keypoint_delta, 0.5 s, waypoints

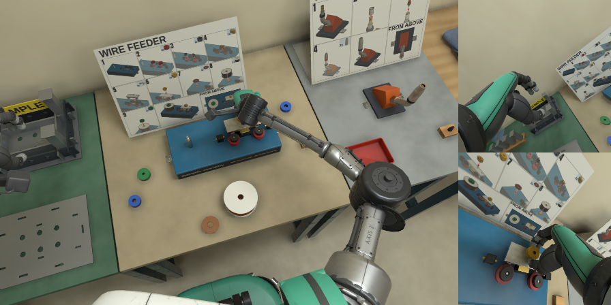R 11 884 525, 1 100 -1, -12 1 99, 22, tips 10 27 124, 24 65 125, 6 65 125, -10 40 59, -21 40 53. L -408 542 274, -7 93 36, 18 37 -91, 43, tips 15 -18 124, 24 -76 126, 6 -76 126, -10 -40 66, -22 -39 60. Camera 986, -3 91 41, 100 3 0

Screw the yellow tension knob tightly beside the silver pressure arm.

R501498502493501514508500487t511534486i497487496m500484493r499502498l500501498 L500500500500502496499498504t500500500i500499500m500500500r500500500l500499499
